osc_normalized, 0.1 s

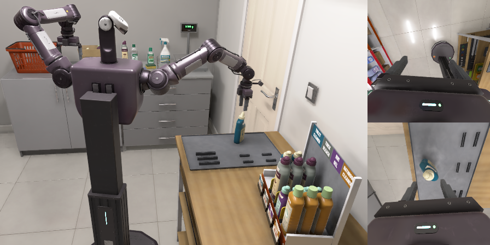R 428 -673 245, 0 0 -100, -95 -30 0, 61. L 413 356 480, 0 0 -100, 0 -100 0, 110. Base. Camera -1242 -466 959, 89 8 -45, 10 -99 3

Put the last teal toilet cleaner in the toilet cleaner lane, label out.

[-0.001, -0.002, -0.016, 0.000, 0.000, 0.000, -0.11, 0.000, 0.000, 0.000, 0.000, 0.000, 0.000, -1.00, 0.000, 0.000, 0.000]
